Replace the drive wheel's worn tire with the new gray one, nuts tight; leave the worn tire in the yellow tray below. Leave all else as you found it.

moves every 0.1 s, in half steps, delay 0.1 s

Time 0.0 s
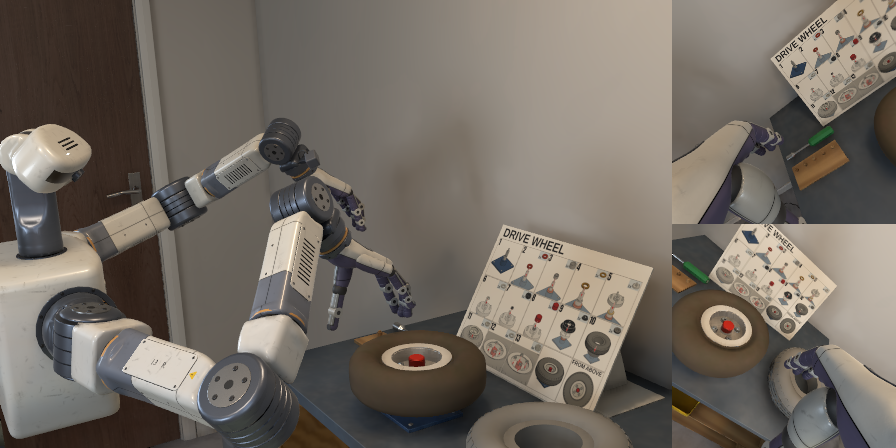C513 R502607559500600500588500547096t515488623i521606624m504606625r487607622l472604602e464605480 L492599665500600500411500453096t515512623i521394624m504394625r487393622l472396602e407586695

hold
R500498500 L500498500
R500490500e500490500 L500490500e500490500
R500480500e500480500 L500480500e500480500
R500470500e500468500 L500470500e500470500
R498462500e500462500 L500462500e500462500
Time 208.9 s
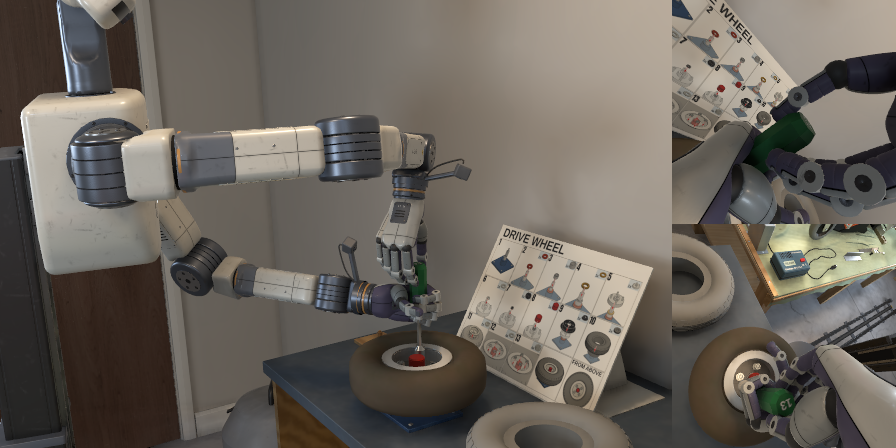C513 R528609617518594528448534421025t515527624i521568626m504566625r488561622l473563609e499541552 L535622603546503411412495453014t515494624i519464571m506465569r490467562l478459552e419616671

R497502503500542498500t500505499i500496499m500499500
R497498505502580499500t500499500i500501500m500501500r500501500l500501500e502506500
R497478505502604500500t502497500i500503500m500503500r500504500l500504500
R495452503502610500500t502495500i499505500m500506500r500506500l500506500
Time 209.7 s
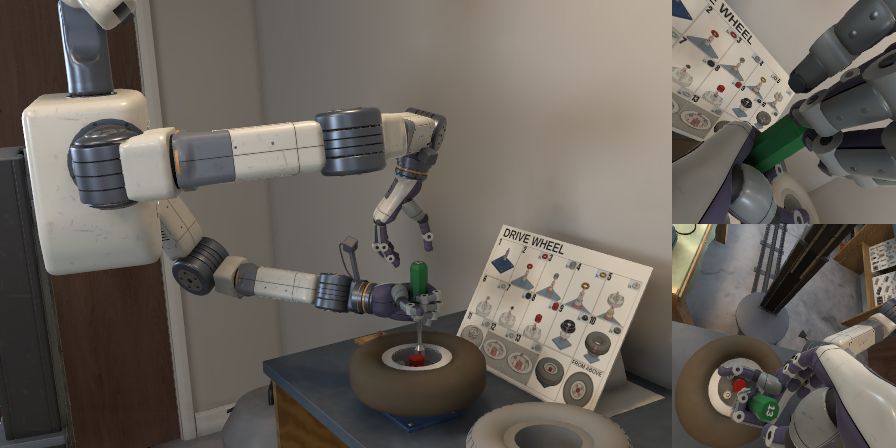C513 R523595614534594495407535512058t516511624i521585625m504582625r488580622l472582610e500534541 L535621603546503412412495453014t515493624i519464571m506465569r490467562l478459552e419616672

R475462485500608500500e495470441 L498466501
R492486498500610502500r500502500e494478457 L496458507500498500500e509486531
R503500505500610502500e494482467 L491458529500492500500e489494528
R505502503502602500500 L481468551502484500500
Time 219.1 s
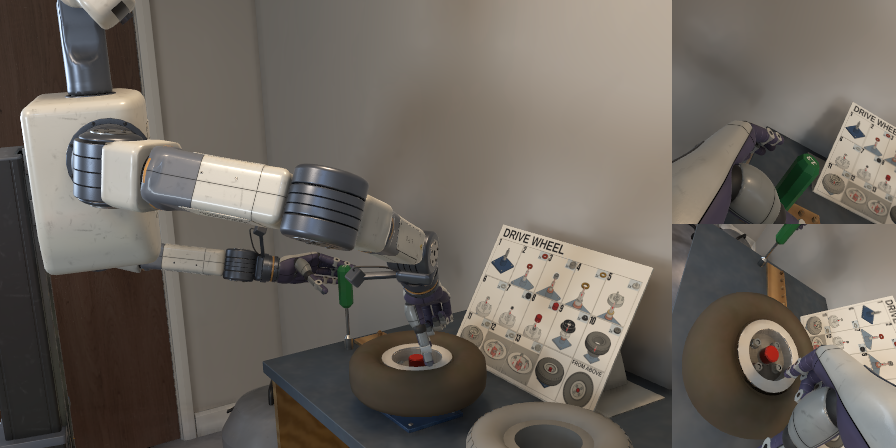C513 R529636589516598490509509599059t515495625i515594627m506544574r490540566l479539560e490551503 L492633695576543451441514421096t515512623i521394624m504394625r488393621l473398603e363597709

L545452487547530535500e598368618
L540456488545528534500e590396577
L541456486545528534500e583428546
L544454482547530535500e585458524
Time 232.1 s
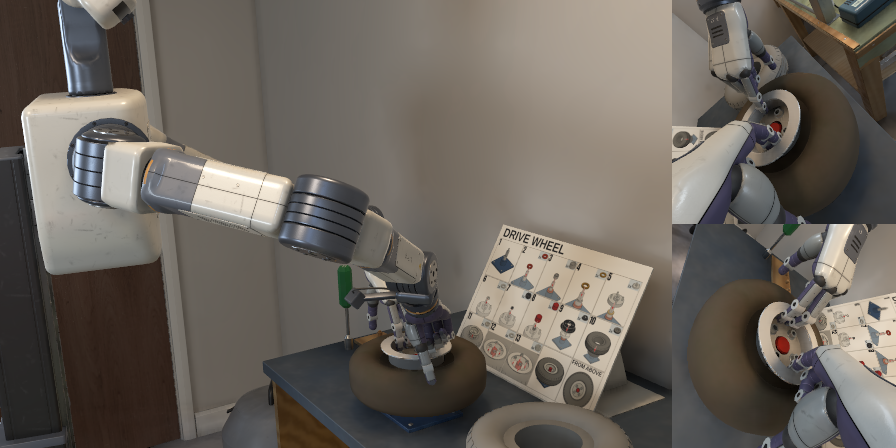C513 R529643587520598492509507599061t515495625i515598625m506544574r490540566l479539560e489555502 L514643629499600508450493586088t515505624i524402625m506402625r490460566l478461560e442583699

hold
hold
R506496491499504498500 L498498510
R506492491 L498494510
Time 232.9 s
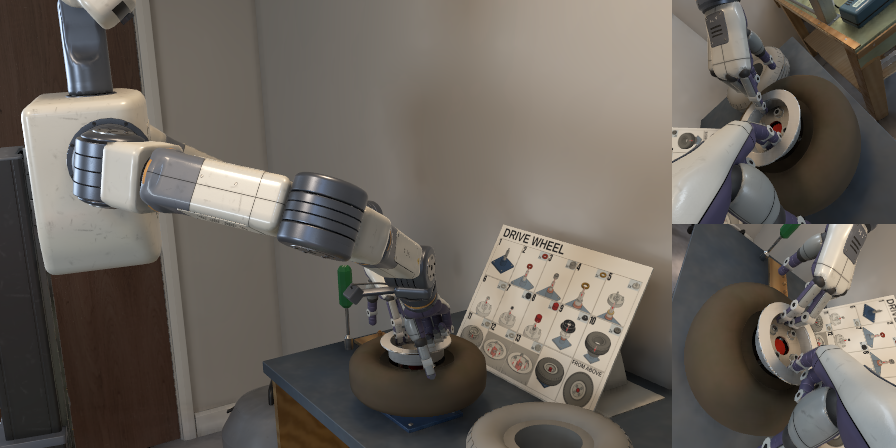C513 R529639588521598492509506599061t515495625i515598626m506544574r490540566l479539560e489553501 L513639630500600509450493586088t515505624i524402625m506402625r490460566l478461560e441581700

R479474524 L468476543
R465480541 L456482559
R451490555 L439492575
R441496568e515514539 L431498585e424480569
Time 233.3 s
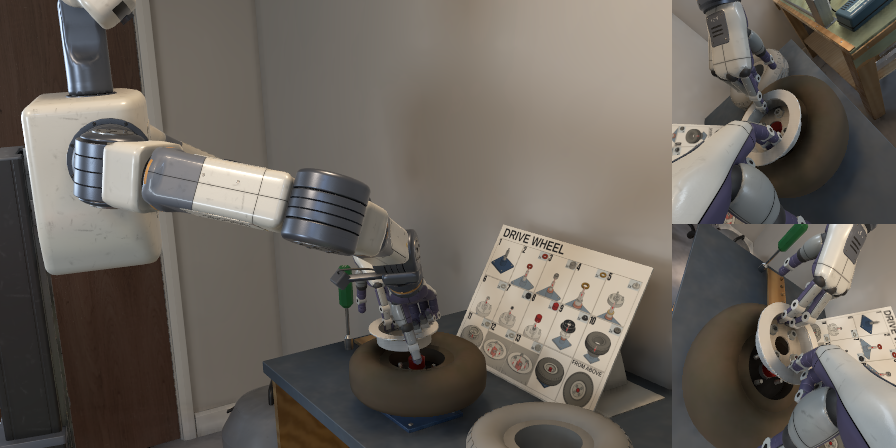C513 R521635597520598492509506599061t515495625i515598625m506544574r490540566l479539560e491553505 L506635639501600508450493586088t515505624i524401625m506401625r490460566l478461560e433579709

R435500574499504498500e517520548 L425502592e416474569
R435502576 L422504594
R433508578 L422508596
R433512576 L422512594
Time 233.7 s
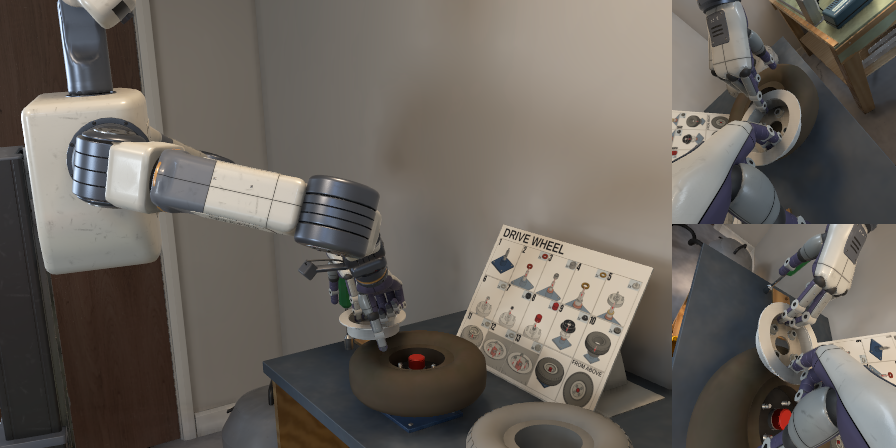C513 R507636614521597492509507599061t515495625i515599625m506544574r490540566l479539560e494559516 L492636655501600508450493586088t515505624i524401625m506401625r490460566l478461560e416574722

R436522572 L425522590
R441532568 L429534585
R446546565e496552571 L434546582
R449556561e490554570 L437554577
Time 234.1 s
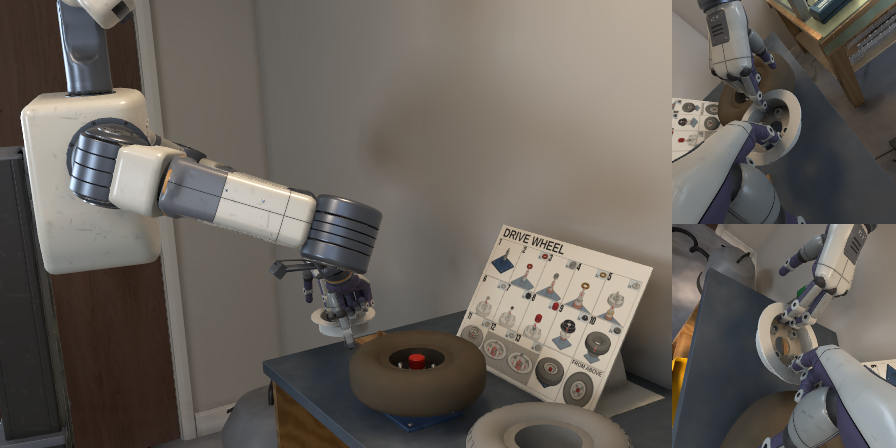C513 R493642629521597492509507599061t515495625i515599625m506544574r490540566l479539560e495569531 L478642671501600508450493586088t515505624i524402625m506401625r490460566l478461560e400570728

R452560558e483556568 L439560575
R453562556 L439562575
R458560551i497483501 L445560569
R465560541 L452558560
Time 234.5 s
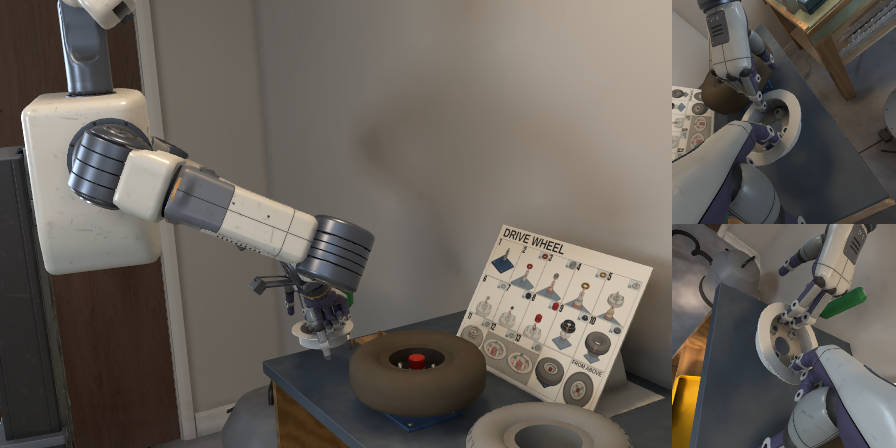C513 R483654642521597492509507599061t515495625i515598626m506544574r490540566l479539560e490580545 L467654683500600508450493586088t515505624i524402625m506401625r490460566l478461560e390568730

R477556527 L464556544
R488554514i497484501 L475554533m499507499
R500548502 L487546519
R505542495i497485502 L492538515
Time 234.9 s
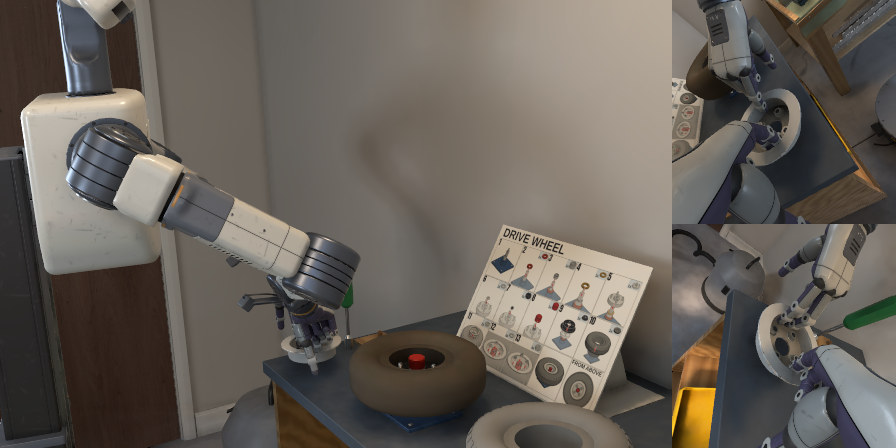C513 R478664647521597492509507599061t515495625i515597625m506544574r490540566l479539560e485587551 L463664689500600508450493586088t515505624i524402625m506401625r490460566l478461560e388571729

R508530492 L495528511
R511520490 L494518509m500507500
Ri498484502 L496510509m500507501
L496504509
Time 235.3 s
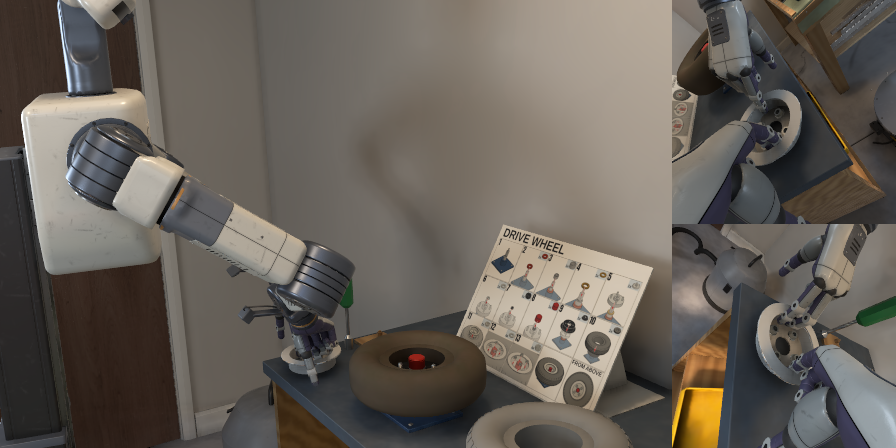C513 R478668647521597492509506599061t515495625i514599625m506544574r490540566l479539560e484589552 L462668689500600508450493586088t515505624i524402625m507402625r490460566l478461560e389573728

Lm499507501
hold
hold
R510504492e505494497 L496502509
R510506492498504501500 L496504509501500502500
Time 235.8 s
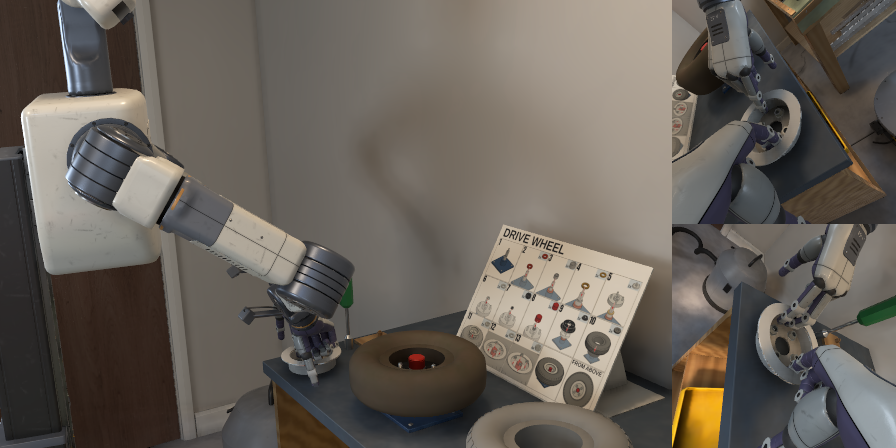C513 R478668647521597492509506599061t515495625i515598625m506544574r490540566l479539560e484589552 L463669689500600508450493586088t515505624i524402625m506402625r490460566l478461560e389573728

R510508492 L496506509501500504500
R511508490498504501500i498484501 L498506510501500504500
R509508490 Le506496501
L496504509
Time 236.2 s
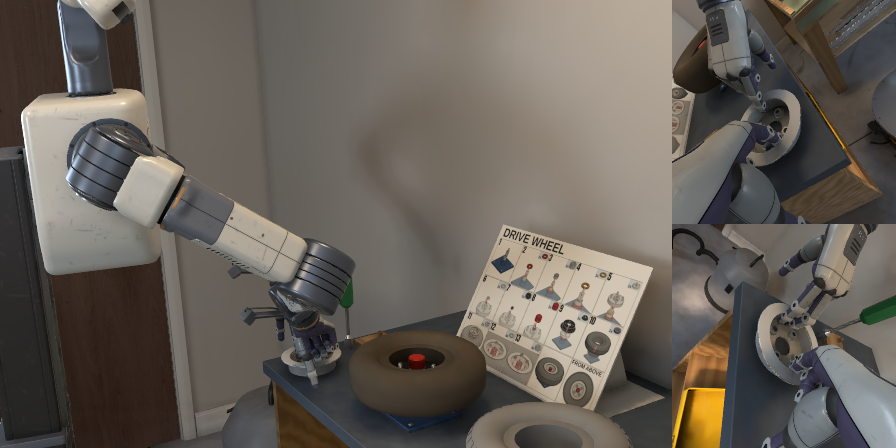C513 R478669647519598491509507599061t515495625i515598625m506544574r490540566l479539560e484589552 L463670689498600508450492586088t515505624i524402625m506402625r490460566l478461560e390574728

R511504490498504500500
hold
R510502492i498485502
Li500511502
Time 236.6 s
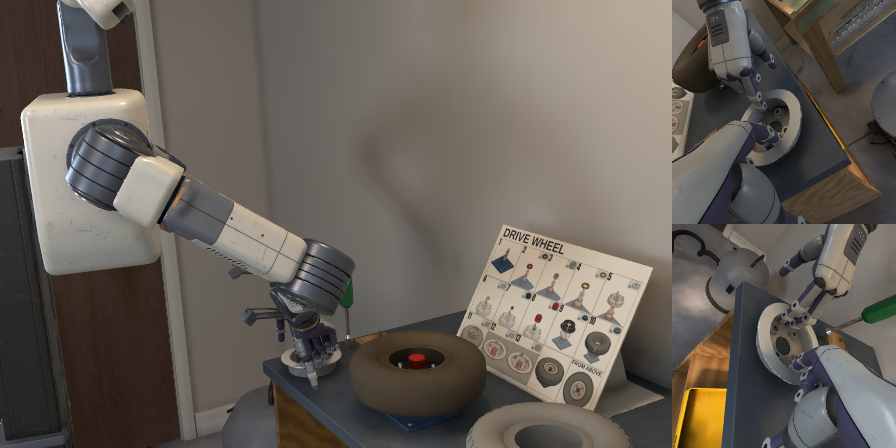C513 R478670647518598491509507599061t515495625i515598625m506544574r490540566l479539560e484589553 L463670689498600508450492586088t515505624i524402625m506402625r490460566l478461560e391573728

hold
Rt500493498i498494502 Lt500508499i501503502m499498501
Ri498495501 Li501501501m499496501
R508502494i498496501 L496502507i500502501m499496501
R507504498i498494501 Li500506502m499496501
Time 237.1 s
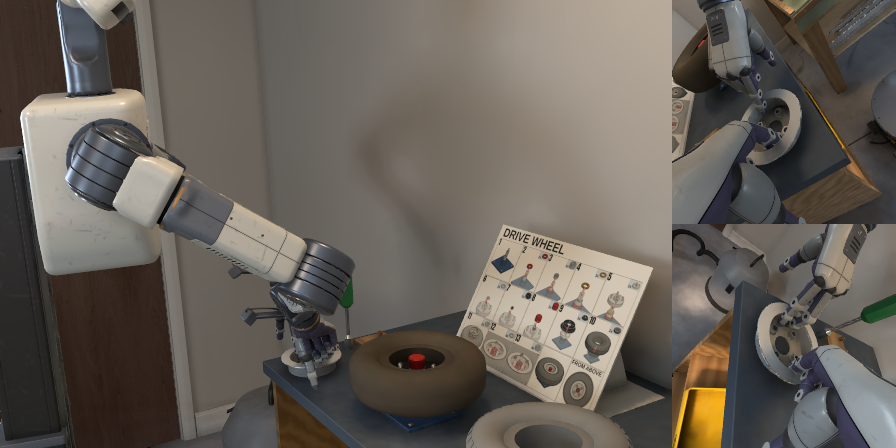C513 R478670647519598491509507599068t515489623i515601625m506544574r490540566l479539560e484589553 L462670689498600508450492586096t515512623i524395625m506398626r490460566l478461560e390573728

R504504499i498496501 L499504506i500506502m500496499
R504504501i498497500 L499502504m501497499
R502502500i499499500 Li500505502
R501502502500502500500i499501500
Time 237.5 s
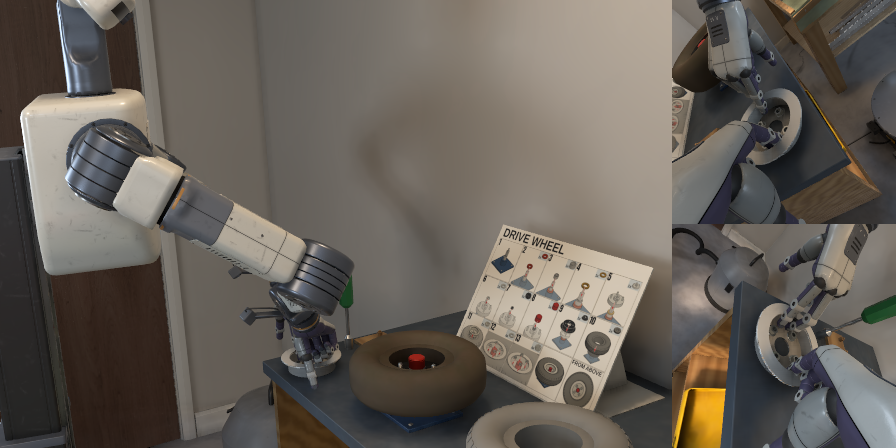C513 R478670648519598491510508599068t515488623i514599626m506544574r490540566l479539560e484589553 L463670689498600508450492586096t515512623i524396625m506394626r490460566l478461560e391573728

R501500502i500503499 L499500504i499504501
R502498500i500504499 L499496504
R500490500i500503499 L499488504i500501500
R500484500 L500480502i500498499
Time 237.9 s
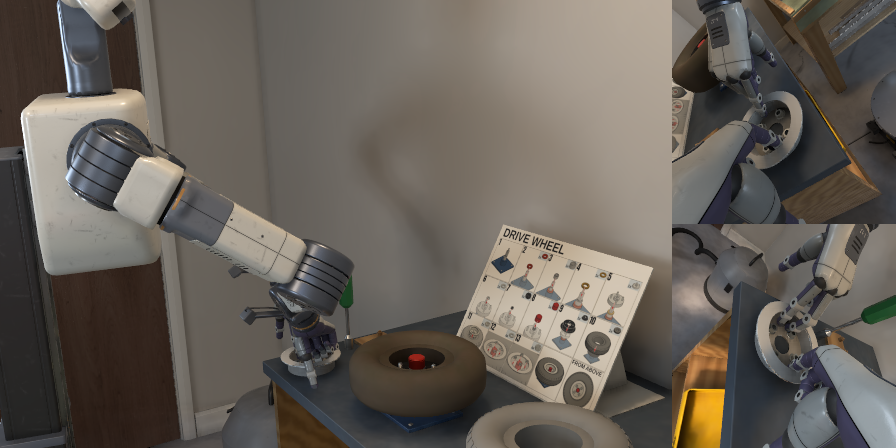C513 R478669648519598491510508599071t515488623i515605624m506544574r490540566l479539560e484589554 L462669689498600508450492586096t515512623i523401626m506394626r490460566l478461560e390573729

R500476500 L500468502i500496499
R500466500i500501500 L500458500i501494498
R502450499500502498500 L500446500i501493498
R505434497503504497500 L500434498500500502500
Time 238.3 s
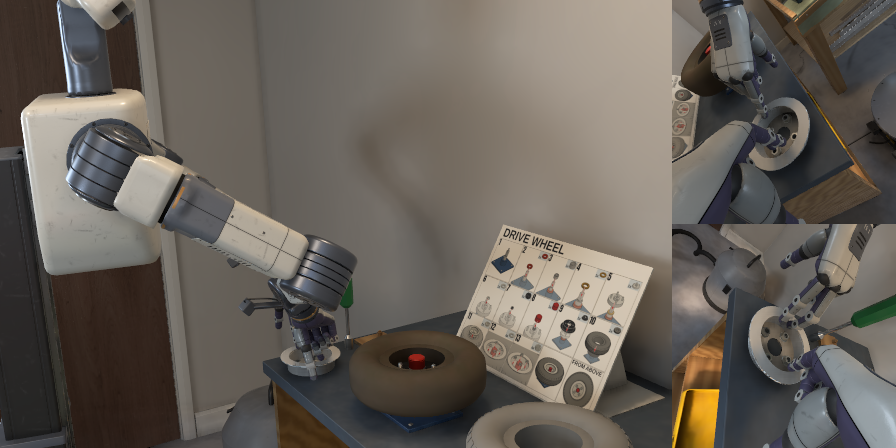C513 R478662648519598491511507599071t515488623i514605624m506544574r490540566l479539560e486586552 L462661689498600509450492586096t515512623i524398625m506394626r490460566l478461560e388568730

R508416494503508495500i501501500e523466483 L502420500
R511398490506512491500e524460479 L502410500
R512386486507516489500e524458477 L500408500
R515378483509518488500e522458479 L500406500
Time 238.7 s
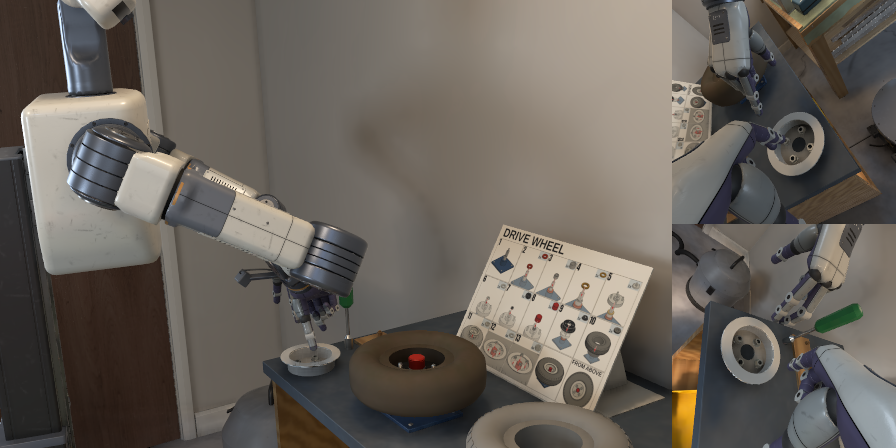C513 R480643646524597493519502598072t515488623i515606624m506544574r490540566l479539560e490579548 L463643690498600509450491586096t515512623i524394624m506394626r490460566l478461560e384560733

R517374484510518486500e523454483 L500404500498500501500
R517372484510518486500e521452489 L500404500
R517372484510520486500e520450495 L500406500
R517372484510520486500e519446499 L500406500
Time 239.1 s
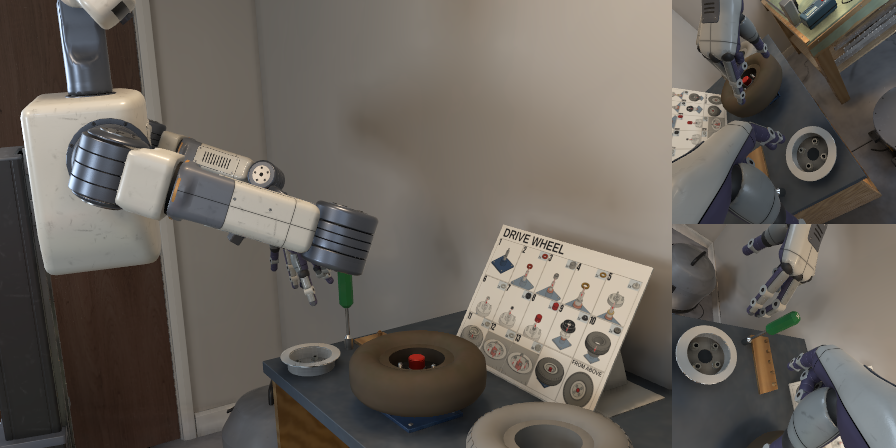C513 R484617643532595497531493595072t515488623i515606624m506544574r490540566l479539560e495569545 L462624690497600508450492586096t515512623i524394624m506394626r490460566l478461560e380552734

R516372486508518485500 L500404500
R518370486508518485500 L502404500
R516372486510520486500 L502404500
R517372484510520486500e511436513 L502404500500500502500
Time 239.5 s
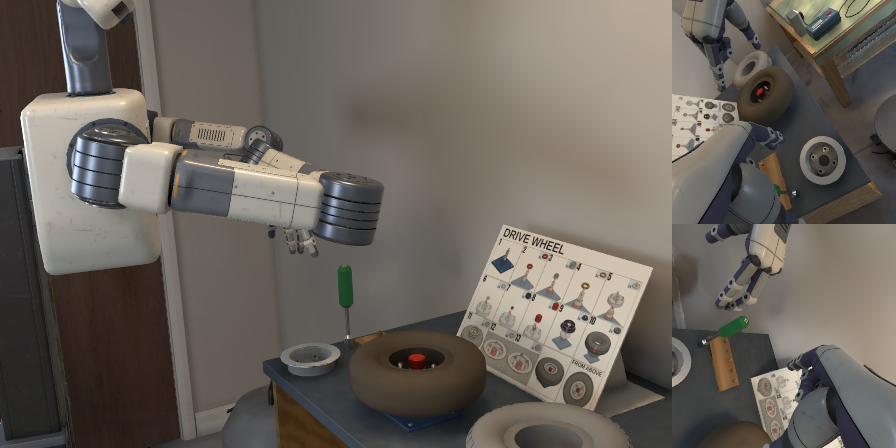C513 R487590640541591498542483589072t515488623i515606624m506544574r490540566l479539560e498558546 L463604690497600508450492586096t515512623i524394624m506394626r490460566l478461560e378548734

R517372484510518486500e509428515 L500406500
R518372486510518486500e507426514 L500406500
R516372486510520486500e504424516 L500404500
R516372486508520485500e500400508 L502404500e510494502
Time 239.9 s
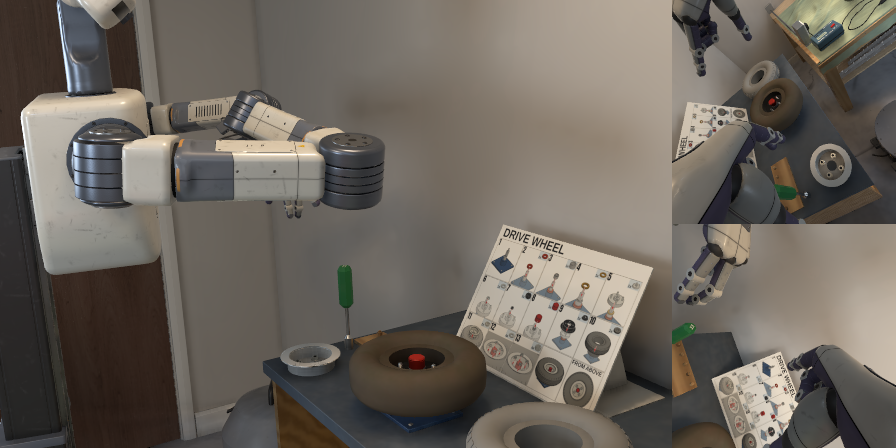C513 R491564637550587499551472581072t515488623i515606624m506544574r490540566l479539560e500544548 L462585690497600508450492586096t515512623i524394624m506394626r490460566l478461560e379545734

R517374482509520488500e496396499 L502404500500500502500e524494502
R518378478511518488500e488394489 L500404500
R518394461514518495500e487408464 L500406498
R519416441517518504500e486424434 L500406498
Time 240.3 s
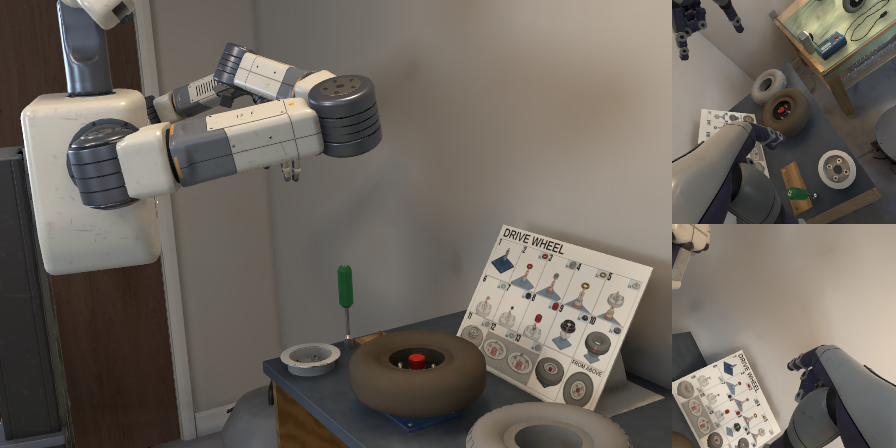C513 R495540632555583498559462571072t515488623i515606624m506544574r490540566l479539560e498523546 L462565690496600507450492586096t515512623i524394624m506394626r490460566l478461560e384543735

R519442416523518516500e489462404 L500408498
R522466392527518525500e493508381 L502410499
R520486381529516532500e490540369 L502424499
R519496387527514532500e484550370 L502442499500500502500
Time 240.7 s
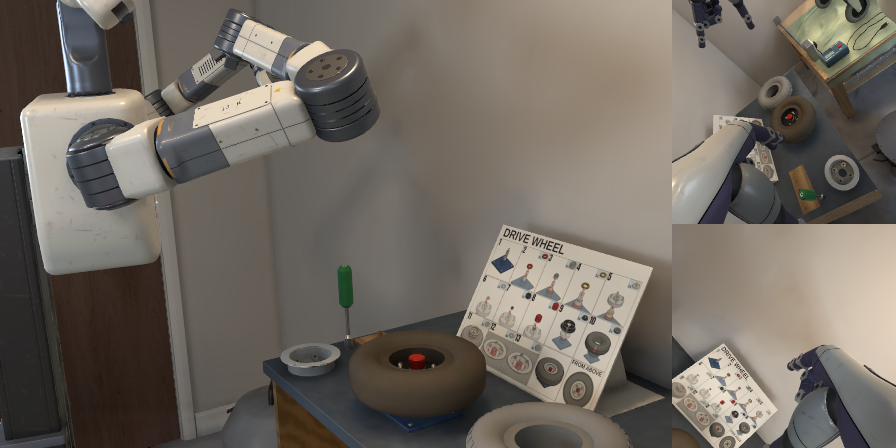C513 R498532612542590508573461556072t515488623i515606624m506544574r490540566l479539560e496522523 L463547690496600507450492586096t515512623i524394624m506394626r490460566l478461560e392541735

R515500411522510526500 L500468498
R509500440514506518500 L500488502
R504498468508504510500 L499498504
R501500488
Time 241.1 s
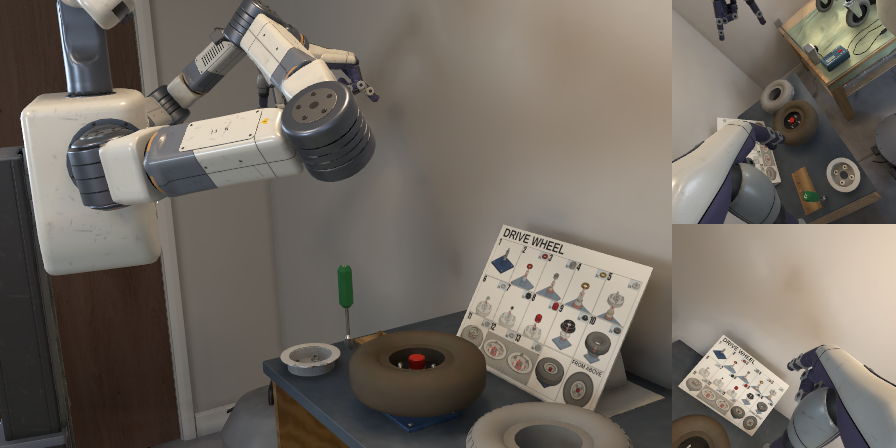C513 R500532598530594517581466547072t515488623i515606624m506544574r490540566l479539560e492529507 L463543689495600507450491586096t515512623i524394624m506394626r490460566l478461560e395540734

hold
hold
hold
hold
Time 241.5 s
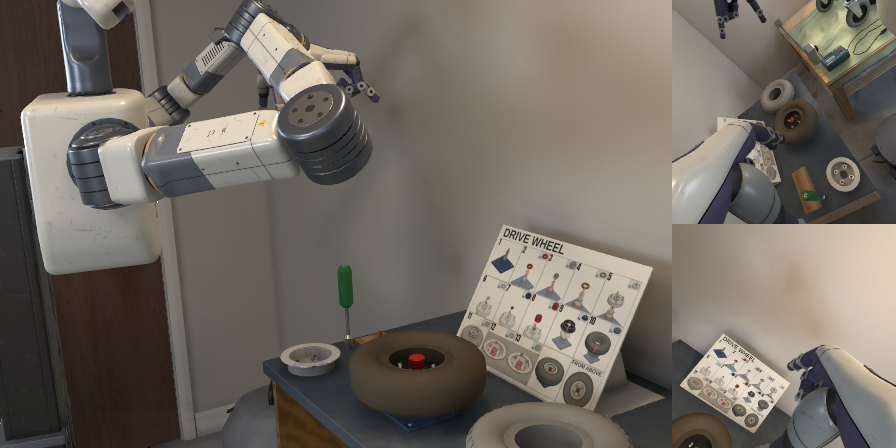C513 R500532598530594517581466547072t515488623i515606624m506544574r490540566l479539560e492529506 L463543690495600507450492586096t515512623i524394624m506394626r490460566l478461560e395540734

Ri501500500m500500504r500500501
Ri503500500m499501520r500498512l501499505
Ri504500500m498522541r498507537l501501525
Ri504500500m498555544r496545553l497525545
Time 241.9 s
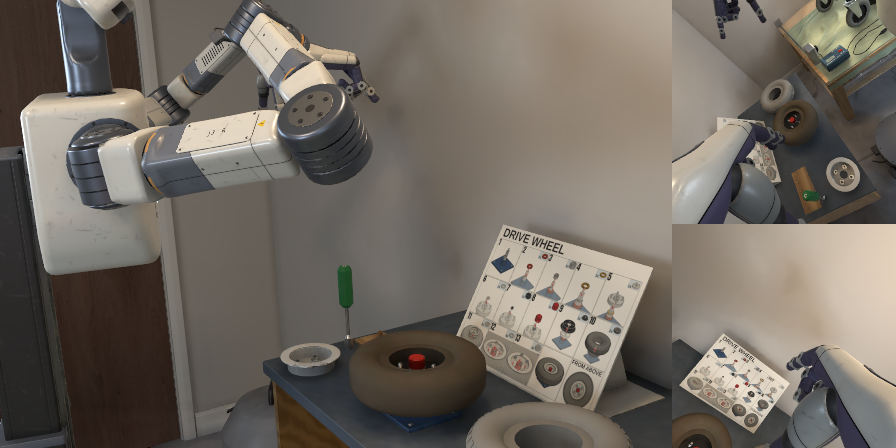C513 R500532598530594517581466547073t515488623i518605624m505547598r490538583l480536569e492529507 L463543690495600507450492586096t515512623i524394624m506394626r490460566l478461560e395540734

Rm499553528r496561541l491559537
Rm500539508r499550515l492559516
Rm500517500r502523500l497535498
Rr501513498l501513495
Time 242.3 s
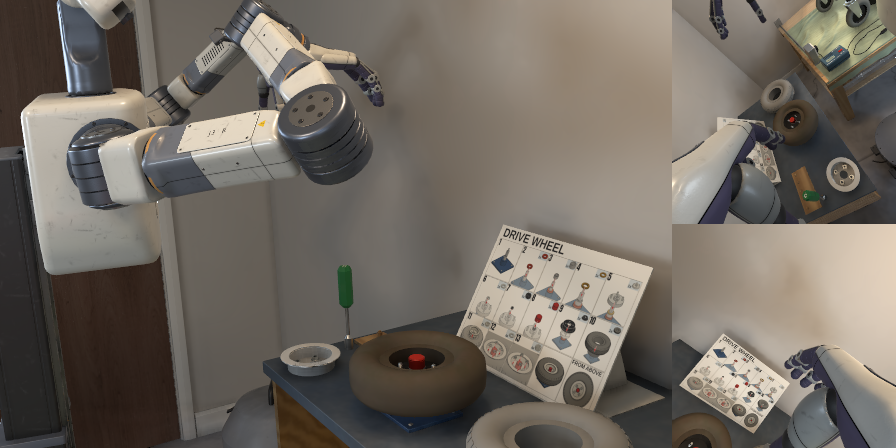C513 R500532598530594517581466547096t515488623i521605624m504604626r487599623l471598606e492529507 L463543689495600507450491586096t515512623i524394624m506394626r490460566l478461560e395540734

Rl501507496
Rr500505499l500505497
hold
R500502500 L500502500
R500508500e500508500 L500508500e502512500
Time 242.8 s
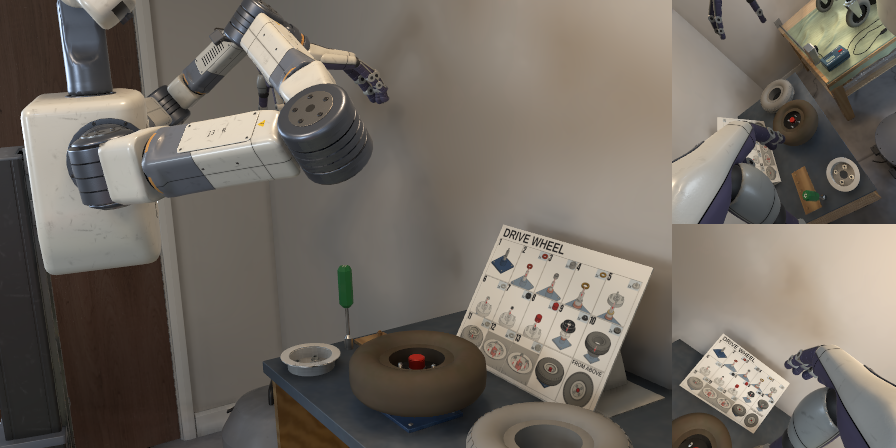C513 R500532598530594517581466547096t515488623i521605624m504606626r488607622l473602603e492529507 L463543689495600507450491586096t515512623i524394624m506394626r490460566l478461560e395540734

R500516500e500516500 L500516500e502520500
R500524500e500524500 L500524500e502526500
R500528500e500528500 L500530500e500530500
R500536500e500534500 L500536500e500536500
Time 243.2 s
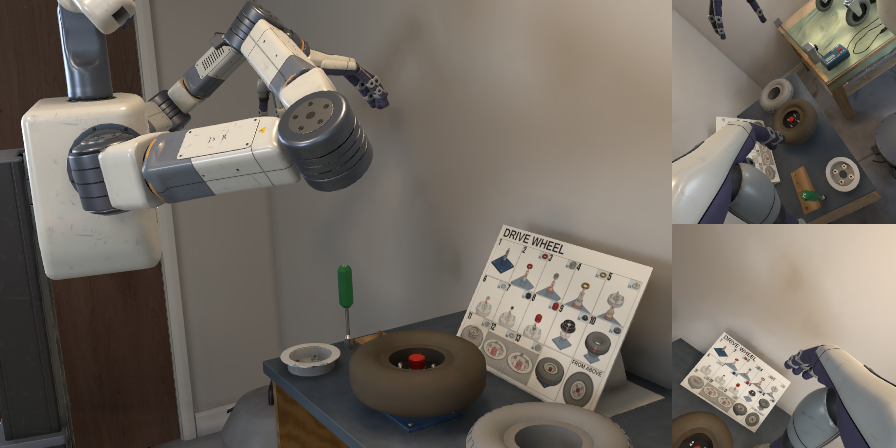C513 R500535598530594517581466547096t515488623i521605624m504606626r488607622l473602603e492533507 L463547689495600507450492586096t515512623i524394624m506394626r490460566l478461560e395545734

R500542500e499540498 L500542500e496536501
R500550500e499546498 L500548500e496542501
R500552500e500550498 L500552500e498548500
R500544500e500544500 L500546500e500544500
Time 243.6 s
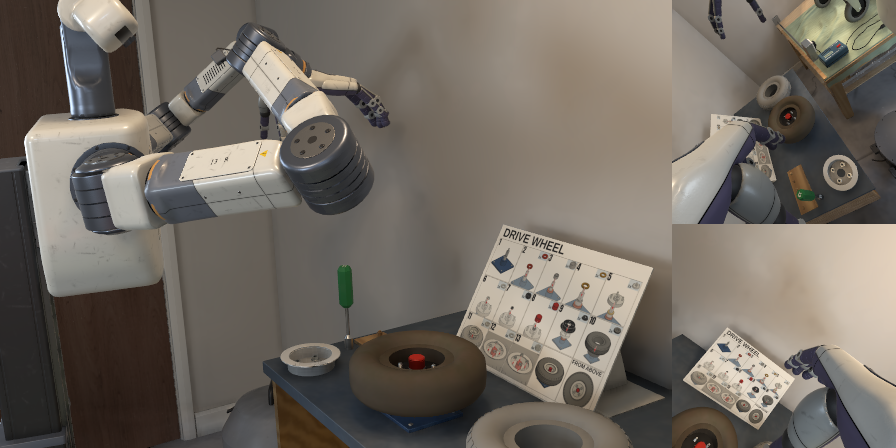C513 R500545598530594517581466547096t515488623i521605624m504606626r488607622l473603603e492542506 L462556690495600507450491586096t515512623i524394624m506394626r490460566l478461560e394553734

R500544500e500544500 L500544500e500542500
R500544500e500546500 L500544500e500544500
R500544500e500546500 L500544500e502546500
R500546500e500548500 L500548500e502548500
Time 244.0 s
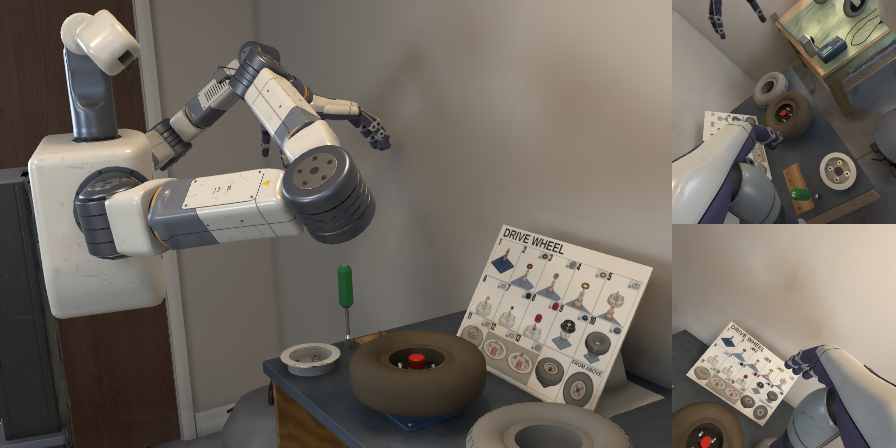C513 R500554598530594517581466547096t515488623i521605624m504606626r488607622l472603603e492551506 L463566690495600507450491586096t515512623i524394624m506394626r490460566l478461560e394562734

R500550500e500550500 L500550500e500550500
R500552500e500550500 L500550500e500550500
R502546500e500546500 L500544500e502546500
R500544500e500544500 L500544500e502544500
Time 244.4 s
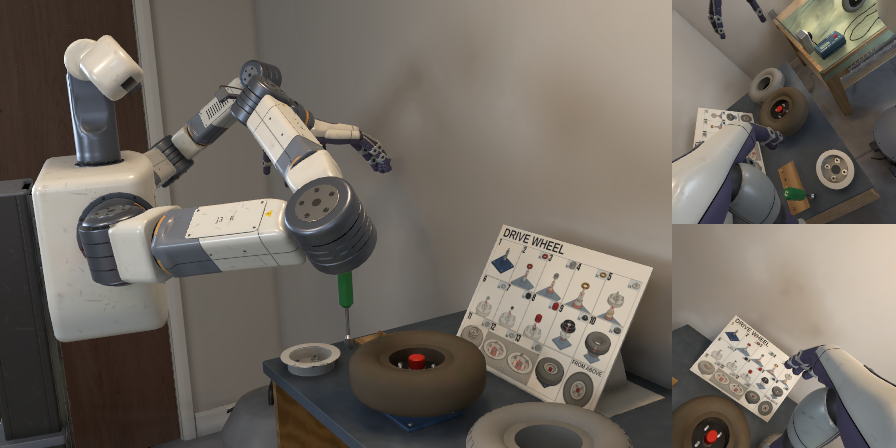C513 R500564598530594517581466547096t515488623i521605624m504606626r488607622l472603603e492561506 L463575690495600507450492586096t515512623i524394624m506394626r490460566l478461560e394572734

R500542500e500544500 L500544500e500544500
R500546500e500546500 L500546500e500546500
R500548500e500548500 L500548500e500548500
R500546500e500546500 L500546500e502548500
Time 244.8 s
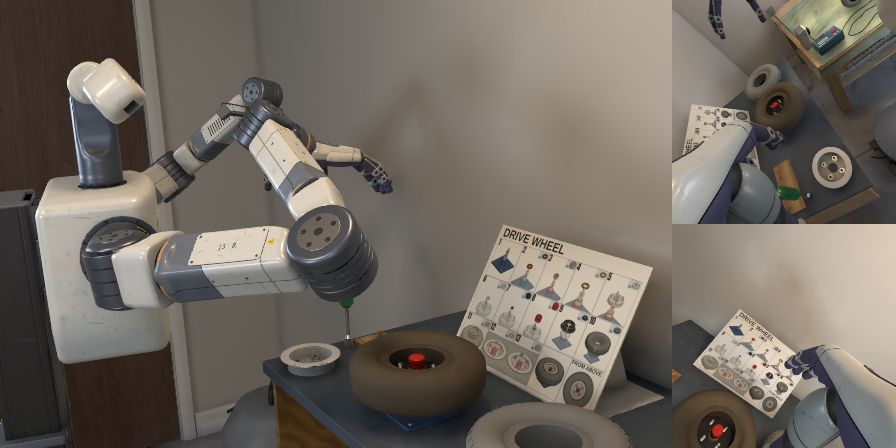C513 R500573598530594517581466547096t515488623i521605624m504606626r488607622l472603603e492571506 L463585690495600507450492586096t515512623i524394624m506394626r490460566l478461560e394582734

R500548500e500546500 L500548500e500546500
R500542500e500542500 L500542500e502542500
R500546500e500546500 L500546500e500544500
R500544500e500546500 L500544500e502546500
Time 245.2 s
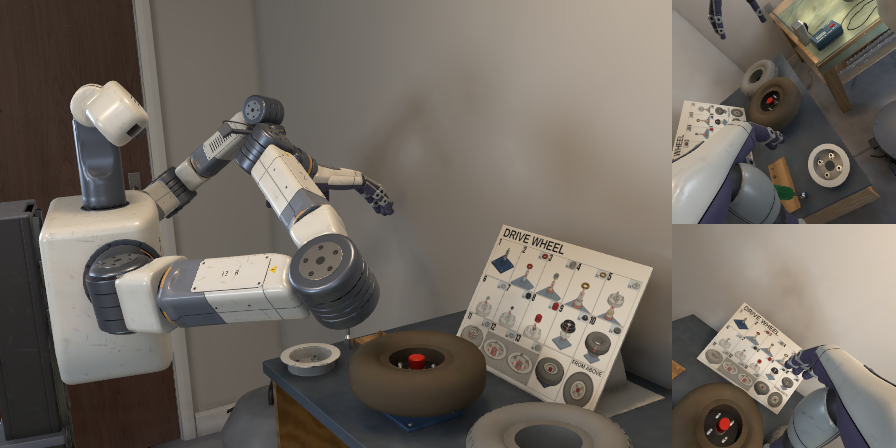C513 R500582598530594517581466547096t515488623i521605624m504606626r488607622l472603603e492580506 L463594690495600507450491586096t515512623i524394624m506394626r490460566l478461560e394591734

R500548500e500548500 L500548500e500548500
R500548500e500548500 L500548500e500548500
R500548500e500548500 L500550500e500548500
R500550500e500550500 L500550500e500548500
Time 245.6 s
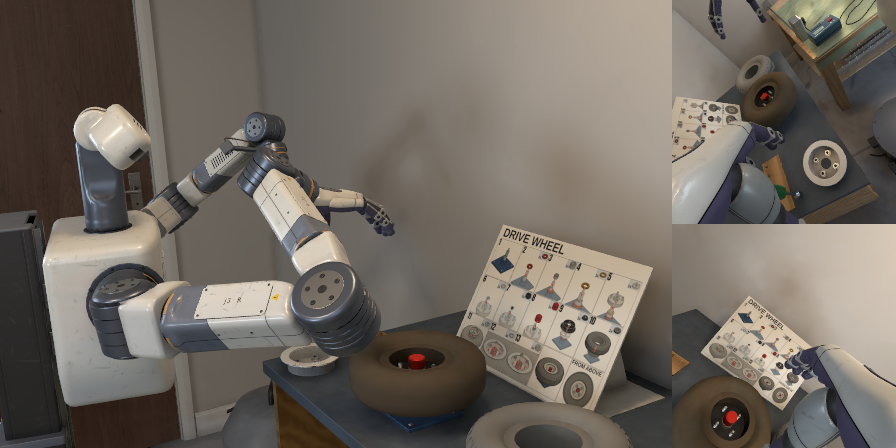C513 R500592598530594517581466547096t515488623i521605624m504606626r488607622l472603603e492589506 L463604690495600507450492586096t515512623i524394624m506394626r490460566l478461560e394601734

R500548500e500548500 L500548500e500548500
R500548500e500548500 L500546500e500548500
R500546500e500548500 L500546500e502548500
R500548500e500548500 L500548500e500548500
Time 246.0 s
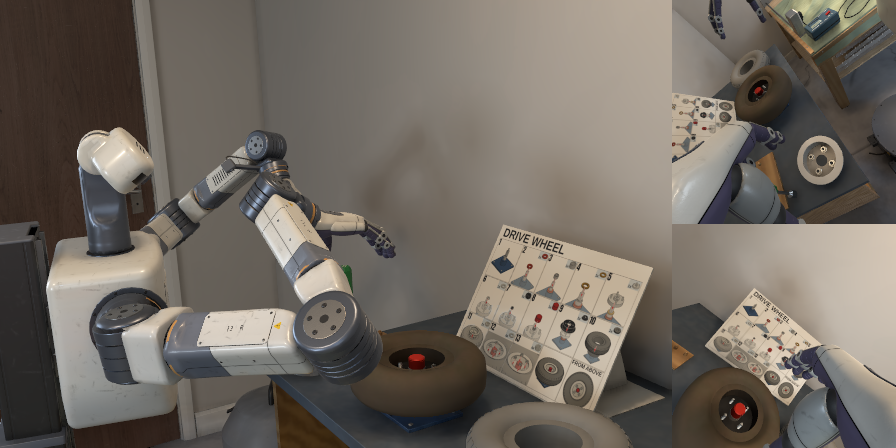C513 R500602598530594517581466547096t515488623i521605624m504606626r488607622l472603603e492599506 L463613690495600507450492586096t515512623i524394624m506394626r490460566l478461560e394610734

R500548500e500548500 L500548500e500548500
R500548500e500548500 L500548500e500548500
R500548500e500548500 L500548500e502548500
R500548500e500548500 L500548500e500548500
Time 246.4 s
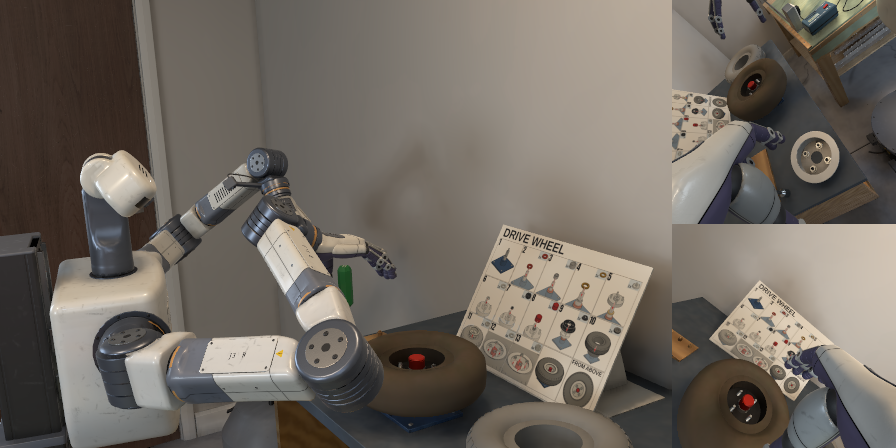C513 R500611598530594517581466547096t515488623i521605624m504606626r488607622l472603603e492609506 L463623690495600507450491586096t515512623i524394624m506394626r490460566l478461560e394620734

R500548500e500548500 L500548500e500548500
R500546500e500546500 L500546500e502546500
R500544500e500546500 L500544500e502546500
R500544500e500546500 L500544500e502546500
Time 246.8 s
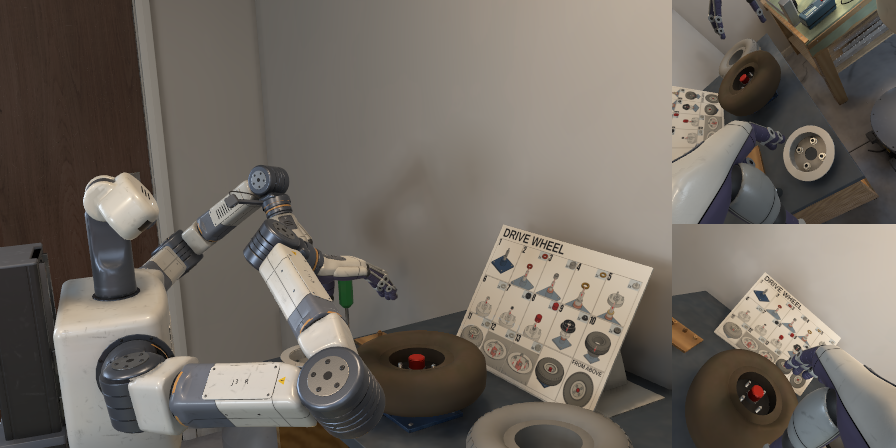C513 R500621598530594517581466547096t515488623i521605624m504606626r488607622l472603603e492618506 L463633690495600507450491586096t515512623i524394624m506394626r490460566l478461560e394630734

R500542500e500544502 L500542500e504546499
R500536500e500538502 L500536500e508544500
R500528500e501532502 L500528500e506534500
R500520500e500522502 L500522500e502522500
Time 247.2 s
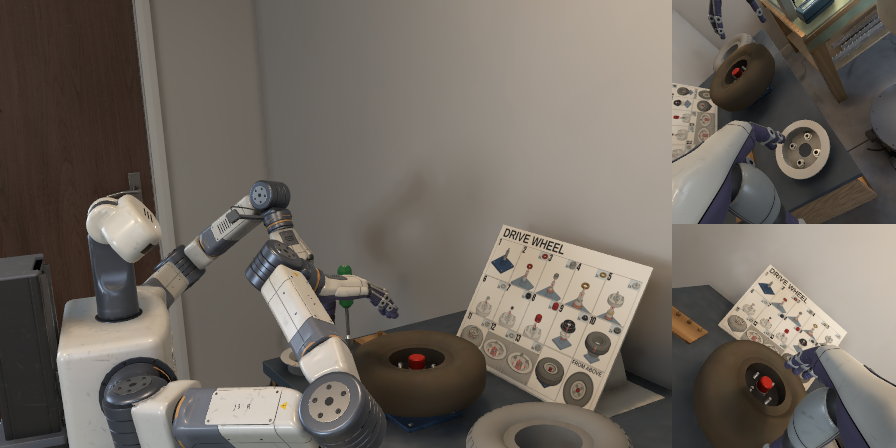C513 R500629598530594517581466547096t515488623i521605624m504606626r488607622l472603603e492626506 L463640689495600507450492586096t515512623i524394624m506394626r490460566l478461560e396638734

R500514500e500514502 L500516500e498512500
R500508500 Le500508500
hold
hold
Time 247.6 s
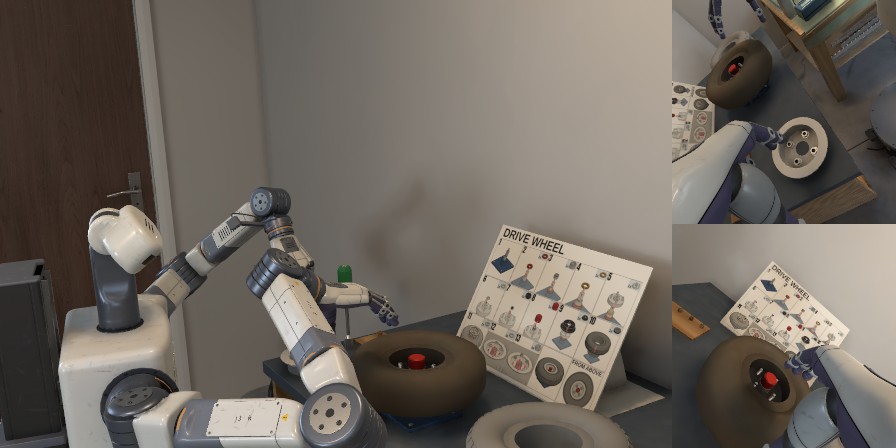C513 R500631598530594517581466547096t515488623i521605624m504606626r488607622l472603603e492628507 L463643689495600507450492586096t515512623i524394624m506394626r490460566l478461560e396640734

hold
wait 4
R501518502
R505536505
R511558507
